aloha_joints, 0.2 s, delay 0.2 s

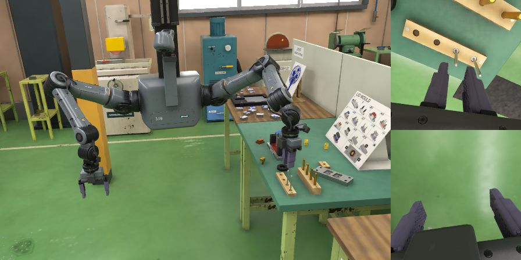R joints -36 127 8 124 -46 7 142, 363 -393 782, 0 0 -100, 0 -100 0, 94. L joints -48 143 28 77 -65 39 40, 563 435 938, 0 0 -100, 99 17 0, 24. Torso joints 269. Base. Camera 1717 -99 1574, -92 12 -36, 15 99 -4
[-0.829, 2.502, 0.488, 1.341, -1.136, 0.683, 0.702, 0.25, -0.632, 2.211, 0.134, 2.172, -0.810, 0.115, 2.472, 1.00, 0.269, 0.000, 0.000, 0.000]

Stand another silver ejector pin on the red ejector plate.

[-0.891, 2.478, 0.497, 1.358, -1.077, 0.628, 0.736, 0.25, -0.633, 2.211, 0.134, 2.171, -0.810, 0.115, 2.472, 1.00, 0.269, 0.000, 0.000, 0.000]
